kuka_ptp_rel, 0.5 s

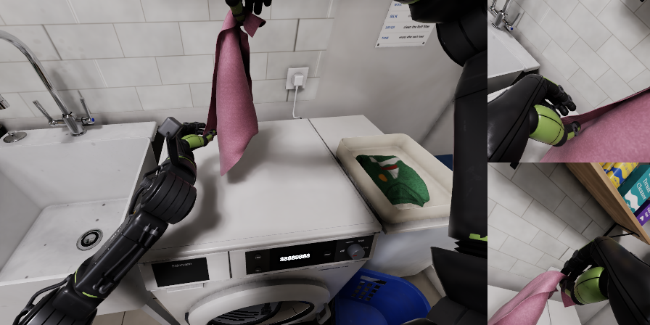R joints 132 27 -88 101 56 -110 82, 508 -154 1270, 50 -28 -82, 73 -38 57, 0, tips 15 41 123, 21 56 124, 4 57 125, -12 53 121, -28 55 110. L joints 45 7 -52 117 -13 -77 128, 532 -73 1037, 59 -78 -20, -80 -60 0, 17, tips 15 -32 124, 21 -64 125, 4 -64 125, -12 -62 122, -28 -64 109. Torso joints 342. Base. Head -18 42. Camera 102 -27 1317, 71 -23 -67, -31 -95 0

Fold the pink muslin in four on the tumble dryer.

R: GRIP(0.0)
L: PTP_REL {A1 -0.13, A2 -0.55, A3 -0.31, A4 0.03, A5 -0.54, A6 -0.40, A7 0.00}
L: GRIP(5.7)
L: SET_thumb({thumb_x 0.2, thumb_y -4.2, thumb_z -0.1})
L: SET_index({index_x 0.0, index_y 3.7, index_z 0.0})
L: SET_middle({middle_x 0.0, middle_y 4.5, middle_z 0.1})
L: SET_ring({ring_x 0.0, ring_y 7.8, ring_z 0.1})
L: SET_little({little_x -0.2, little_y 8.5, little_z 0.0})
